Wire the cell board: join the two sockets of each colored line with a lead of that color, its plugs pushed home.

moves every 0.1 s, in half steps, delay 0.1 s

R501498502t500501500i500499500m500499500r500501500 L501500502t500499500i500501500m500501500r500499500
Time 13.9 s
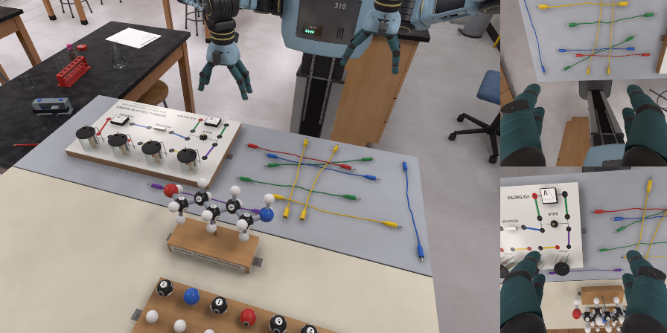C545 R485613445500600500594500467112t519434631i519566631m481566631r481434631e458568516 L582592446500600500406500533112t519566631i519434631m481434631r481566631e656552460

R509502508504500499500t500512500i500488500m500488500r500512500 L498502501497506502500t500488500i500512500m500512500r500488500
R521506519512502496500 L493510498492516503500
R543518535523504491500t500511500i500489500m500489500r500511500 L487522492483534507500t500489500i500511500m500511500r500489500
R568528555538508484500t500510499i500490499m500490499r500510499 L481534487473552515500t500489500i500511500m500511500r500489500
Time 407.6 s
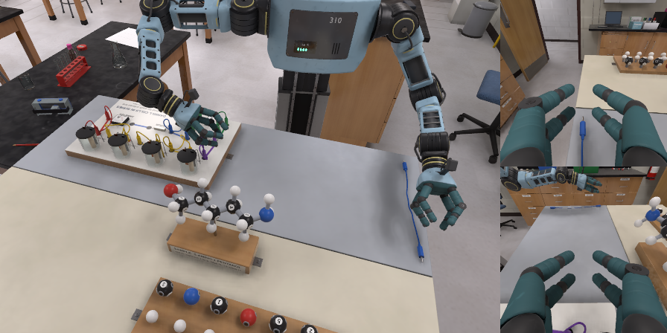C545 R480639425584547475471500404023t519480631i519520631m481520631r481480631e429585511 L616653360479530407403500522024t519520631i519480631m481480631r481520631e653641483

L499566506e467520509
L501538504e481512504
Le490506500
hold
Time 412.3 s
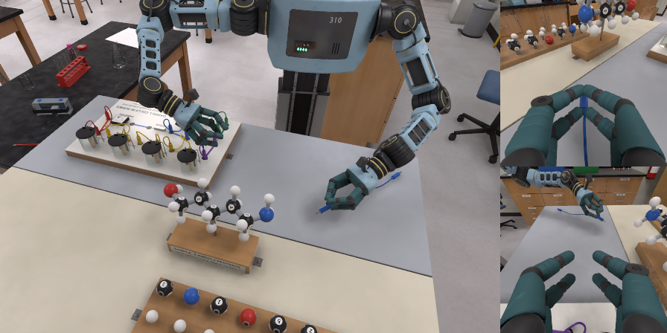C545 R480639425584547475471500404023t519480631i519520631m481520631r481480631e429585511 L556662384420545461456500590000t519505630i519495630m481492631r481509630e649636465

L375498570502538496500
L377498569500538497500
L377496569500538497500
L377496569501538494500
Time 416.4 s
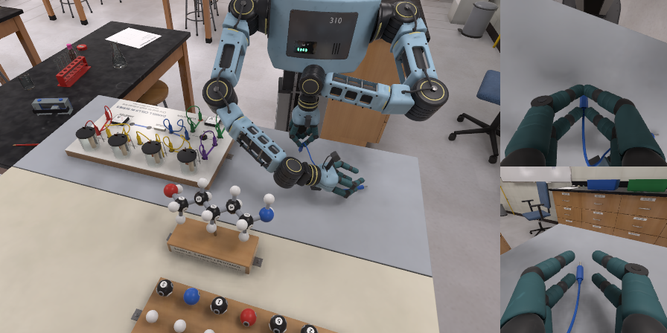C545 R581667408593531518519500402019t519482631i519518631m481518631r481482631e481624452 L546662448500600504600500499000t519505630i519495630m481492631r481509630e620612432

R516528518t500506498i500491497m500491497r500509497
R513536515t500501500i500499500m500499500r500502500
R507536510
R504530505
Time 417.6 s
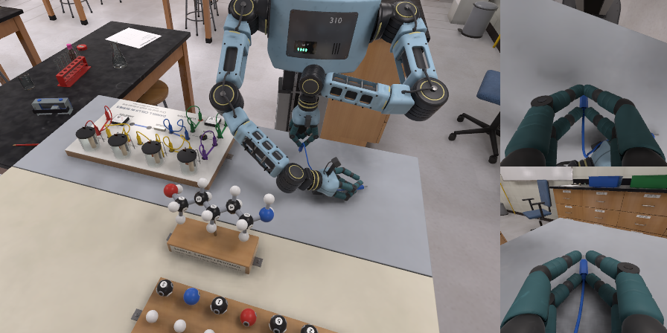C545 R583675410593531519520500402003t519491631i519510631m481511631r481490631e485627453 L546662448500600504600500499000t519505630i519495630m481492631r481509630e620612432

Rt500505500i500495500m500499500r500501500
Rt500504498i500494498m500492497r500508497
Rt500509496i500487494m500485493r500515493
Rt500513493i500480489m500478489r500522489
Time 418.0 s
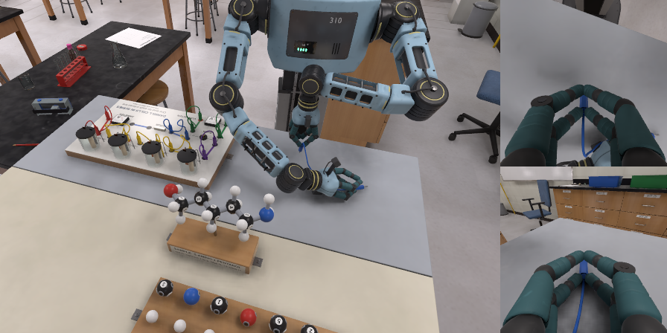C545 R583675410593531519520500402000t519494631i519507632m481509632r481491632e485627453 L546662448500600504600500499000t519505630i519495630m481492631r481509630e620612432

Ri500480489m500478489r500522489
hold
Rt500512494
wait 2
R500492503
R500478503 L504498502
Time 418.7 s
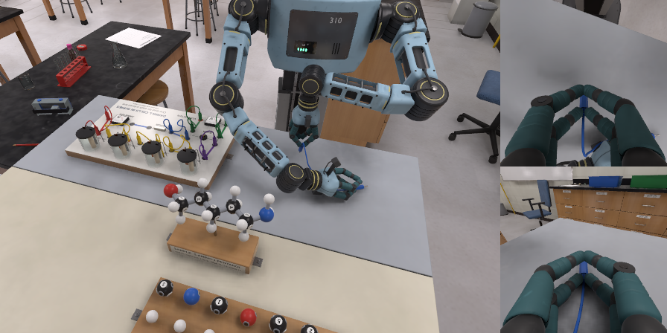C545 R583675410593531519520500402000t519496631i519506631m481508632r481492632e485627453 L546662448500600504600500499000t519505630i519495630m481492631r481509630e620612432

R491454502 L510498503e510490497
R478428501 L520496503e521482495
R454400499 L538494502e540472493
R433378497 L556492501e558472497
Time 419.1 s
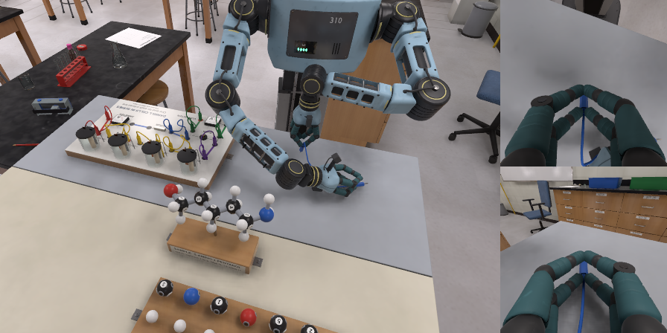C545 R582669410593531518519500402000t519496631i519506631m481508632r481492632e481625453 L547661448500600503600500499000t519505630i519495630m481492631r481509630e621611432

R416360497500498500500 L569492499497500500500
R407352499500494500500 L574492495
R405346503502488499500e420424506 L569494486496498501500
R406344507502478499500e438424503 L562496477494498499500
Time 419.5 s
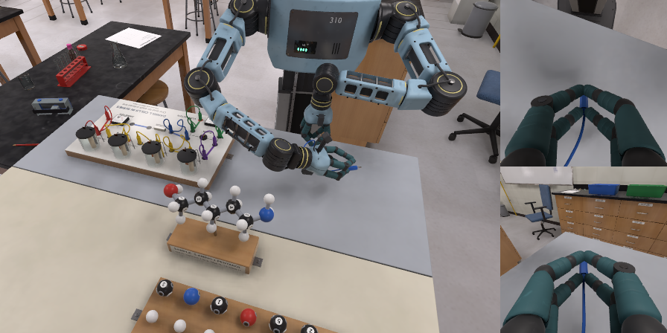C545 R570649409593532518520500402000t519496631i519506631m481508632r481492632e466615453 L556660447500600502600500499000t519505630i519495630m481492631r481509630e631607432

R406352514500462500500e467432492 L553498464494496499500
R403366520498446501500e496446481 L543498451492496499500
R402394522496428508500e530452463 L528496437489496498500
R405424523491414514500 L515492429487496499500
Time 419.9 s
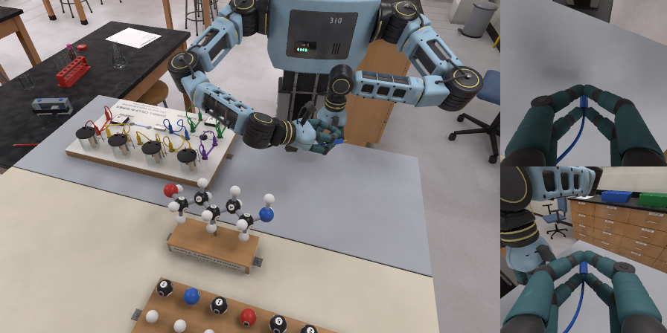C545 R555626411589532533535500406000t519496631i519506631m481508632r481492632e458604453 L565660442499600499600501501000t519505630i519495630m481492631r481509630e641605435

R413452520481410524500 L499484431486496498500
R423474514468412534500e574426445 L487476438484494499500
R432486508454420542500e559418459 L478466449484494499500
R435492503440426544500e540414473 L472456459484494499500
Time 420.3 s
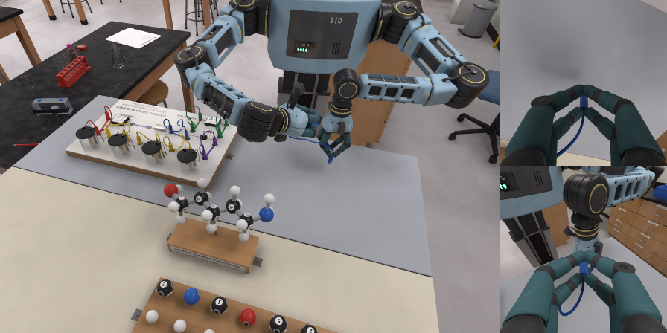C545 R540617414562545564572498431000t519496631i519506631m481508632r481492632e467596445 L566658431500600493600500503000t519505630i519495630m481492631r481509630e642602434

R436496500429434542500e510410493 L470448465484496499500
R433502497423438537500e484408509 L469442468486496501500
R429510495417444532500 L470434473486496501500e469450481
R426518490413448527500 L470424473484494499500e466436480
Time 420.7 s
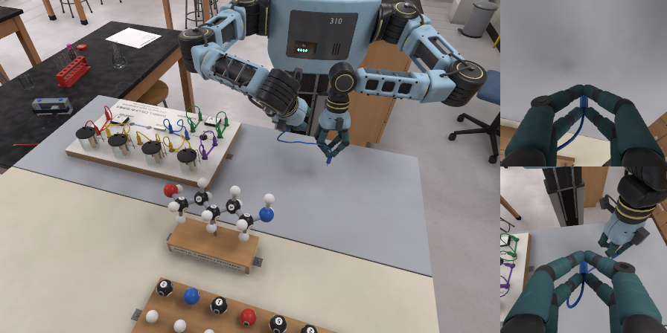C545 R529618414525577558593498463000t519496631i519506631m481508632r481492632e469582443 L562651424501599485600500506000t519505630i519495630m481492631r481509630e637598431

R424528489408452520500 L471418477484494499500
R422532485406456514500 L471414477484494499500e468432487
R424534484407458509500 L472416479486494498500e470428490
R427534485414462504500e400524594 L475420479486496498500e465432493
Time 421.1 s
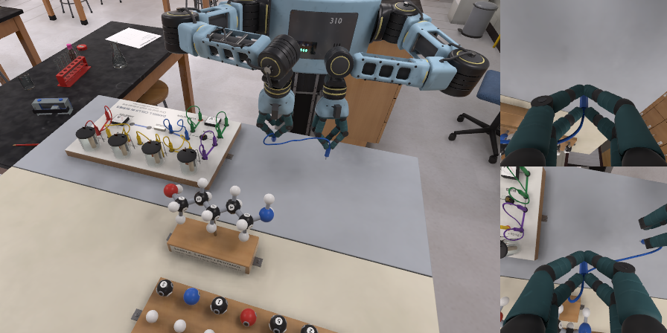C545 R517622411503598517599499490000t519496631i519506631m481508632r481492632e457575451 L557638419502597477600500509000t519505630i519495630m481492631r481509630e632589429

R442526488428468501500 L480434483489496498500e470444497
R457520492447476499500 L486450488e480454500
R478510497467484499500 L492470493494498499500
R492504499
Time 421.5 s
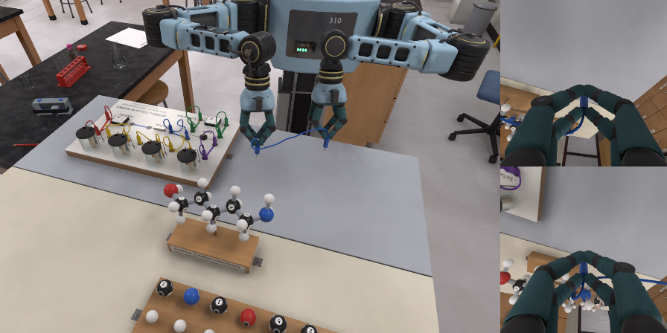C545 R506627408502597476600500509000t519496631i519506631m481508632r481492632e443579465 L553627416504596471599500511000t519505630i519495630m481492631r481509630e628579428

hold
hold
hold
hold
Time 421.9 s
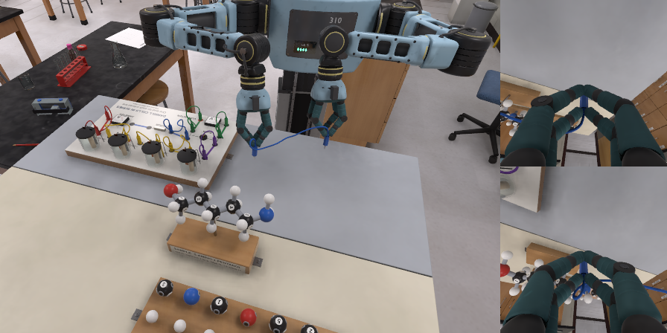C545 R505628407504595469599500513000t519496631i519506631m481508632r481492632e441580468 L553626415504595470599500512000t519505630i519495630m481492631r481509630e627577428

B499498498
B497491494
B494482488
L495498506500500500500 B490473481
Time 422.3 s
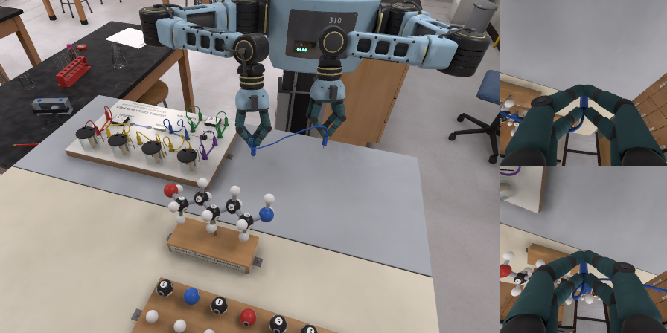C545 R504628408503595469599501512000t519496631i519506631m481508632r481492632e439580470 L552626416503595470599500511000t519505630i519495630m481492631r481509630e625577428

B487464474
B484456469
L495498504 B482450465
B479445461
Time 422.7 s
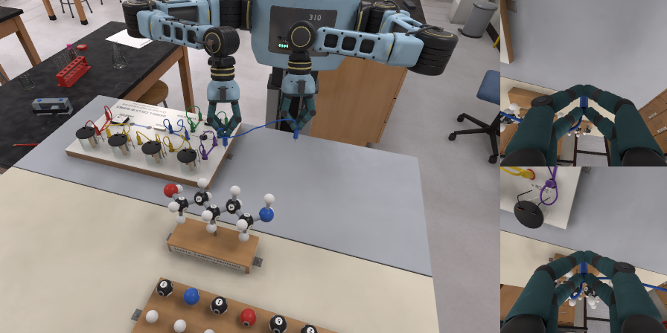C545 R481628419501595469600501504000t519496631i519506631m481508632r481492632e422580485 L530625424501595469600500504000t519505630i519495630m481492631r481509630e604577430

B478442458
B477440456
B477439456
B477440457
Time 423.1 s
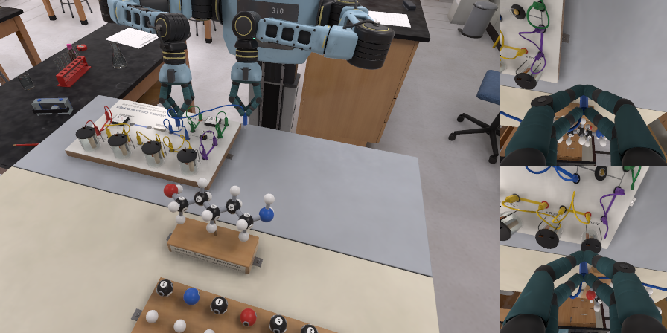C545 R446628441497595469600500492000t519496631i519506631m481508632r481492632e395580514 L495625440498595470600500492000t519505630i519495630m481492631r481509630e570577437

B478443459
B480446462
R507498500500500500500 B482451465
B484458470
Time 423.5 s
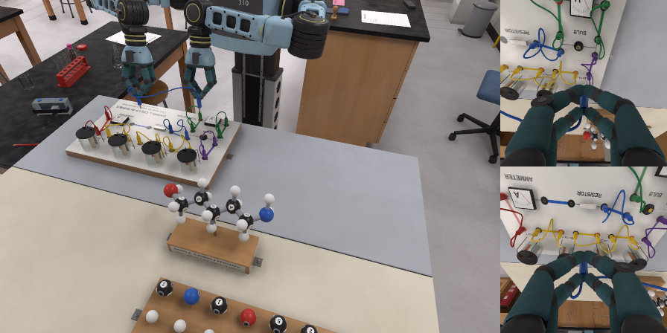C545 R413628468494595470598500480000t519496631i519506631m481508632r481492632e372580546 L461625461494595470598500479000t519505630i519495630m481492631r481509630e536577448

B487466475
B491475482
B494484488
B498493495
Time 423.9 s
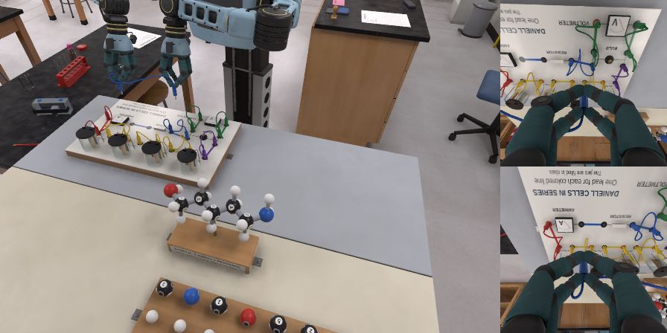C545 R395628487492595470596500472000t519496631i519506631m481508632r481492632e360580567 L442625476492595470596500472000t519505630i519495630m481492631r481509630e516577457

hold
hold
hold
hold
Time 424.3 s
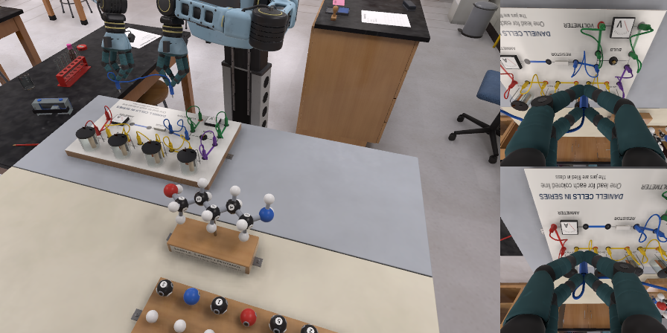C545 R394628488491595471596500472000t519496631i519506631m481508632r481492632e359580570 L441626476491595471596500471000t519505630i519495630m481492631r481509630e514577458

hold
hold
hold
hold
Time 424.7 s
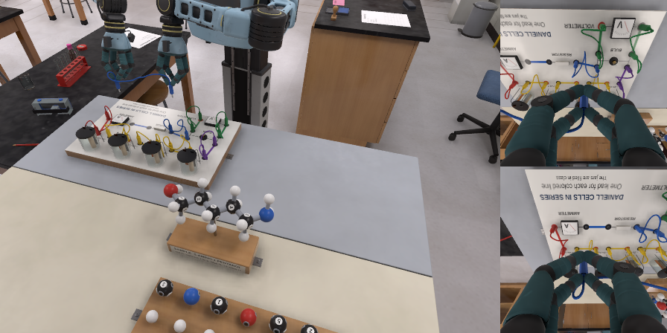C545 R393628489491595470596500472000t519496631i519506631m481508632r481492632e359580570 L441625477491595471596500471000t519505630i519495630m481492631r481509630e514577459

R506518501 L496512501
R506542501 L488524504
R510580500500502500500 L481534504
R512610499 L479536505500502500500
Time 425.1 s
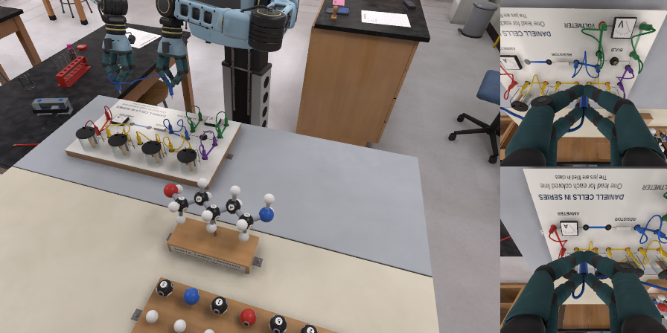C545 R394630488491595470596500472000t519496631i519506631m481508632r481492632e359580570 L440627477491595471596500471000t519505630i519495630m481492631r481509630e513577459

R512624499 L484528502
R510620500
R507596502
R507566502e503518490
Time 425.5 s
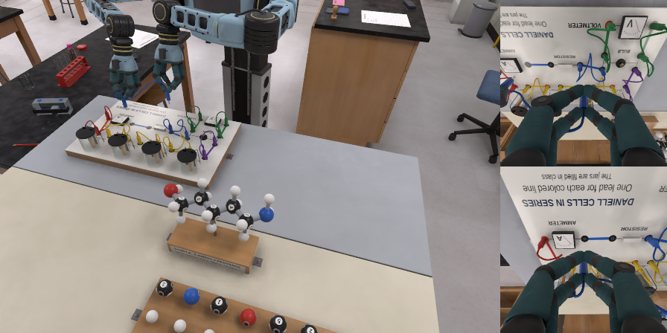C545 R395648488491595471596500471000t519496631i519506631m481508632r481492632e359587568 L437632477491595471596499470000t519505630i519495630m481492631r481509630e510579459

R504536502e502510493
Re502502493
hold
hold
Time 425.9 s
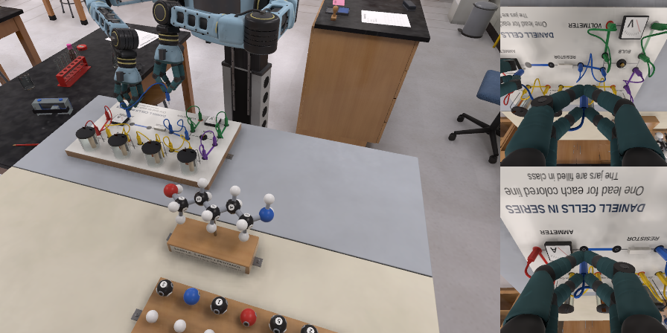C545 R395657488491595471596500471000t519496631i519506631m481508632r481492632e360590567 L437632477491595471596500470000t519505630i519495630m481492631r481509630e510579459

hold
R504508502502502499500
R504516502502502496500
R504520502
R503518500
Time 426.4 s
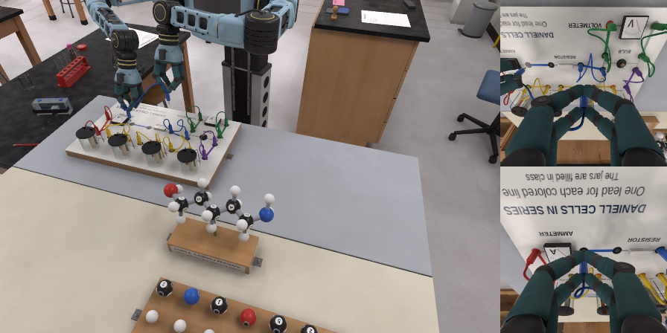C545 R395658488491595471595500470000t519496631i519506631m481508632r481492632e360590567 L437632477491595471596500470000t519505630i519495630m481492631r481509630e510579459

R503516500502500499500
R503516500
R501516502
R501518502
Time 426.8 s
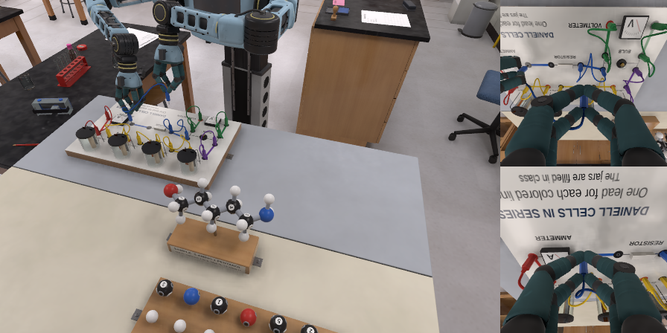C545 R396661488493596472595499470000t519496631i519506631m481508632r481492632e360591566 L437632477491595471596500470000t519505630i519495630m481492631r481509630e510579459

R503520500
R503524500
R501526502
R501524502
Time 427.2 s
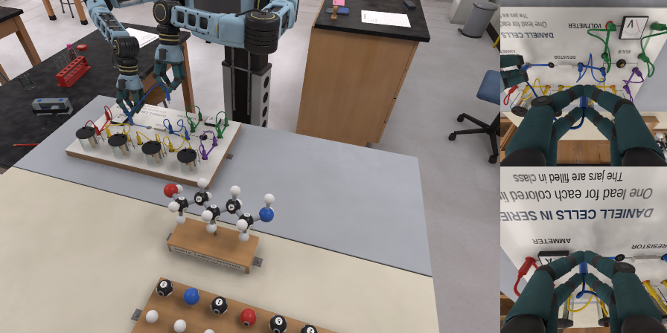C545 R396664488493596472595499470000t519496631i519506631m481508632r481492632e360592566 L437632477491595471596500470000t519505630i519495630m481492631r481509630e510579459

R501526502
R501526502r500521489
R500524503
Rm500478489
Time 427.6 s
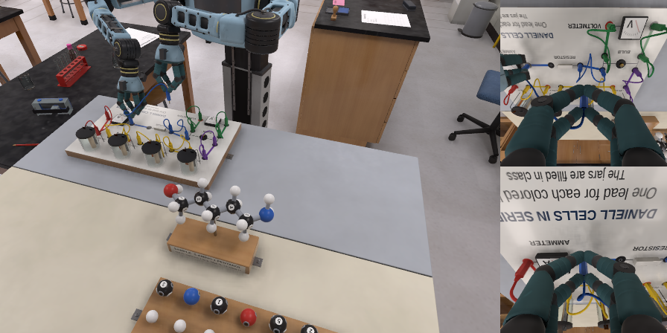C545 R396665488492595470595499470000t519496631i519506631m481508632r481493631e360593566 L437632478491595471596500470000t519505630i519495630m481492631r481509630e510579459

R500516500
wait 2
R500512500m500479489r500520490
R500508500t500506496i500488493m500486492r500513493
R500504500t500495499i500501498m500499497r500500498 L500500500
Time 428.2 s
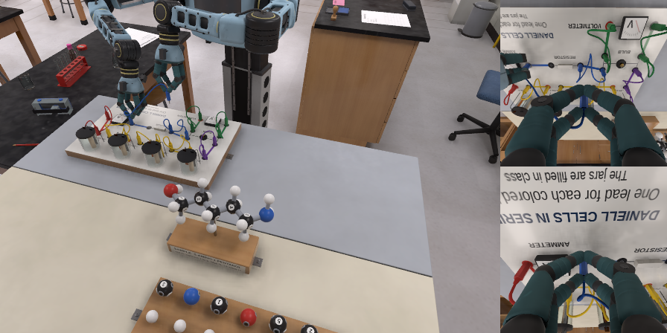C545 R396666488492595470595498470000t519496631i519506631m481508632r481493631e360594566 L437632478491595471596500470000t519505630i519495630m481492631r481509630e510580459

R500498500t500488500i500511500m500508499r500491500
R501496502t500488501i500512501m500510500r500489501
R502494503i500510501m500510501r500488501
R505490506m500506501r500493501
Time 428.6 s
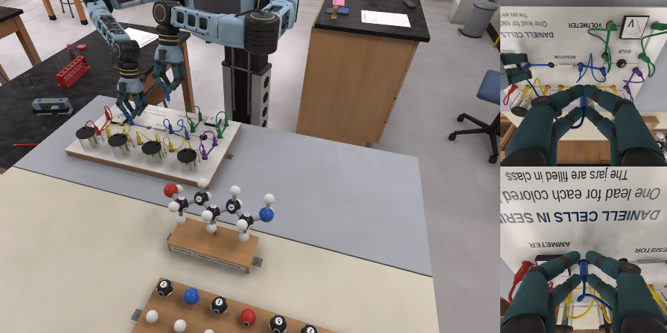C545 R395666488493596472595499470011t519486630i519513631m481514630r481487630e360594566 L437632477491595471596500470000t519505630i519495630m481492631r481509630e510580459

R506482511m500502500r500498500
R509468518m500499500r500501500
R509450528m500499500 L498500501
R504430536 L484504505
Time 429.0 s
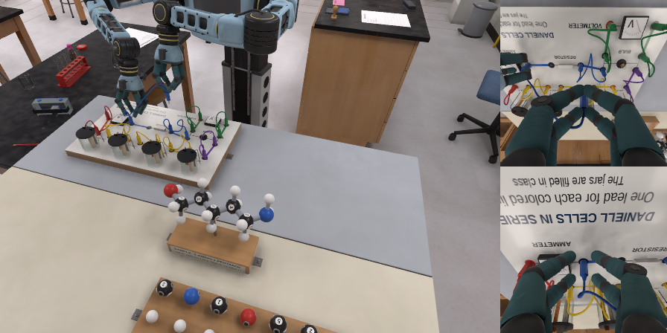C545 R396663489493596472595498470019t519482631i519518631m481519631r481481631e360593567 L437632477491595471596500470000t519505630i519495630m481492631r481509630e510579459

R494412542 L463508510
R463402537500500503500 L434516519
R433398530 L411524524498500501500
R404402521498500504500 L399534528
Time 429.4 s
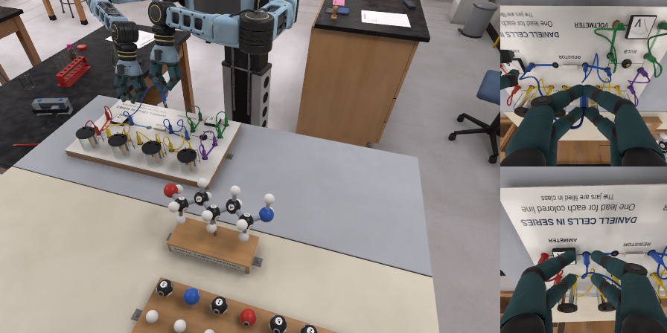C545 R395651495492596472595499470019t519482631i519518631m481518631r481482631e358588574 L432633478491595471596500470000t519505630i519495630m481492631r481509630e505580461

R392408515 L400542526
R401424511 L421558521
R423440507498500501500 L448572514
R452462503 L473582507
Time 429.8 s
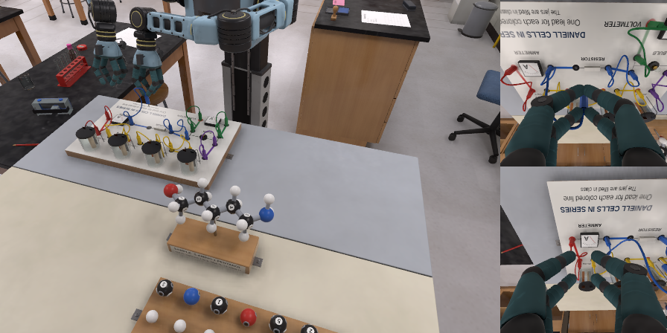C545 R379637498491595471595499470019t519482631i519518631m481518631r481482631e358584585 L416640482492595470596499471000t519505630i519495630m481492631r481509630e491583468

R477478499 L491586504
L500574503
L501554502
L503532500
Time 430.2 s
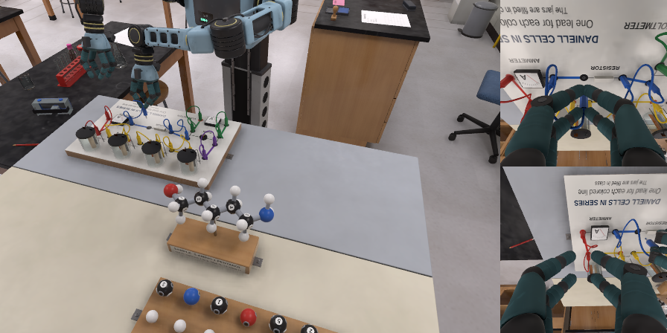C545 R373632498491595470595500470019t519482631i519518631m481518631r481482631e358583588 L412653483492595470596499471000t519505630i519495630m481492631r481509630e487589471

hold
hold
hold
hold
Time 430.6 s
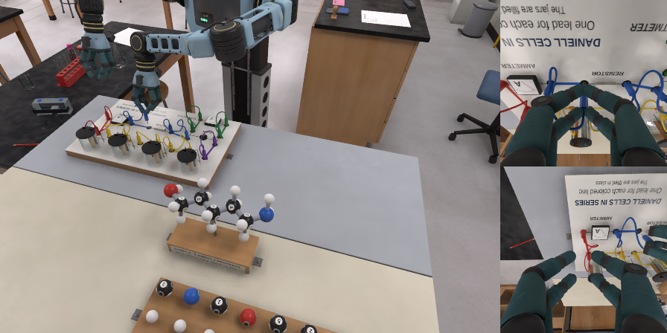C545 R372632498491595470595500470019t519482631i519518631m481518631r481482631e358583588 L412657483491595470596500470000t519505630i519495630m481492631r481509630e487591471

L503508500
L501518502
L501522502
L503520500
